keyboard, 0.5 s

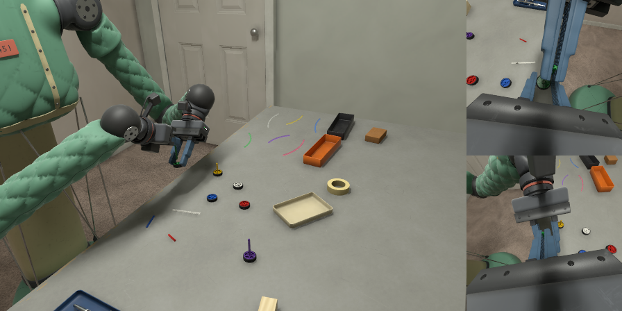R -188 445 928, 41 58 70, 90 -11 -43, 4. L -184 503 920, -30 61 -73, -87 13 47, 29. Camera 1376, -3 47 88, 100 6 0

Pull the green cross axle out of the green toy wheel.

R> d30 r25 s20 k7 q2 j2 x3 L> a3 f15 w4 i4 e1 j1 x29
